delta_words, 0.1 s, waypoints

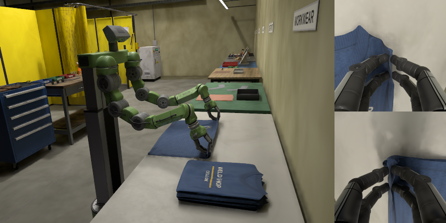R 196 608 1291, 44 89 -11, -86 46 23, 0, tips 18 -7 147, 18 8 148, -18 9 147, -18 -7 148. L 354 609 1854, 44 89 -11, 86 -46 -23, 0, tips 17 6 148, 18 -10 149, -18 -7 148, -18 10 148. Base. Camera 1448, -1 28 96, 100 5 0

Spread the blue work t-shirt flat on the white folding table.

R right 9 near 2 tipright 1t501526485i500462474m500464476r500538474 L right 11 near 2 tipright 1 close 1t502472482i500541473m500538474r500461474 B500500500
